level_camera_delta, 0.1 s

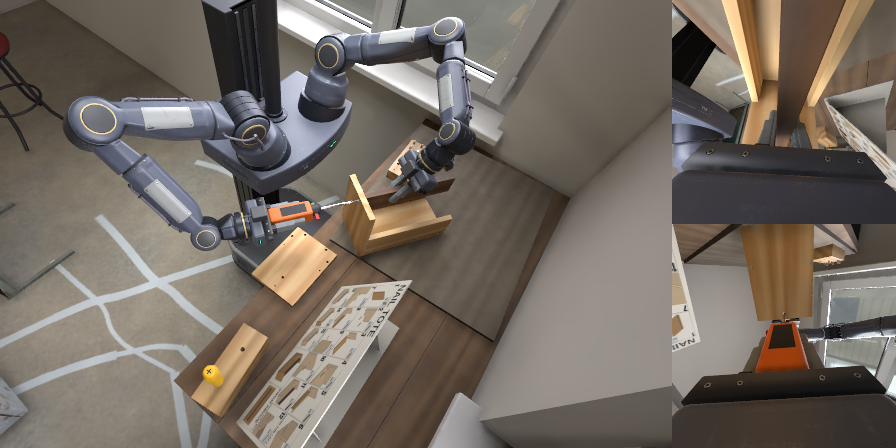R -27 771 514, 95 0 31, -31 0 95, 42. L 225 783 599, -53 83 -18, 32 0 -95, 18. Base. Camera 970, 8 84 53, 100 -9 0

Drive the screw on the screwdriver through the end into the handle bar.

R511498506500499500490 L492502498500500500482 B500500500
